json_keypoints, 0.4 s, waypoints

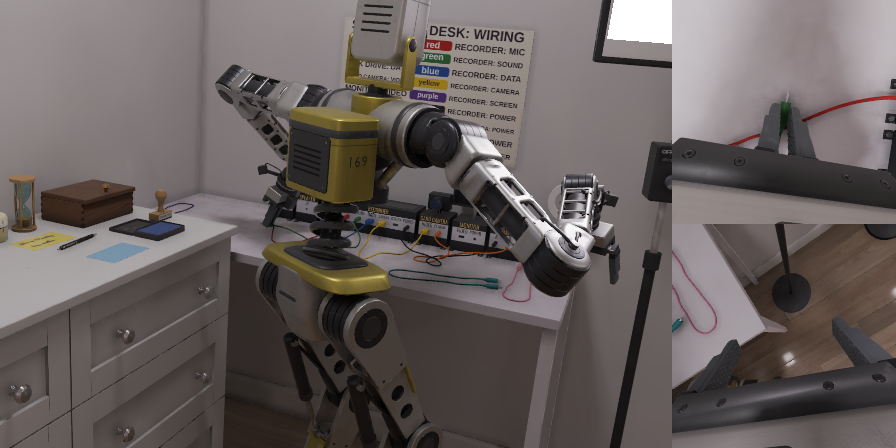R 385 -321 882, 46 8 -88, 17 -99 0, 110. L 171 583 772, -17 39 -91, 92 40 0, 11. Base. Camera -958 -1161 1346, 60 76 -26, 79 -60 8
{"right": {"points": [329.2, -330.9, 988.2, 373.6, -257.1, 882.4, 395.9, -385.1, 882.2]}, "left": {"points": [191.9, 536.9, 880.2, 185.1, 589.6, 771.6, 157.2, 577.3, 771.6]}, "base": [0.0, 0.0, 0.000]}

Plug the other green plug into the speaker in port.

{"right": {"points": [328.9, -331.2, 988.2, 373.4, -257.3, 882.5, 395.7, -385.4, 882.3]}, "left": {"points": [182.1, 531.3, 924.3, 187.2, 583.4, 815.9, 167.3, 581.5, 815.9]}, "base": [-0.1, -0.1, 0.000]}
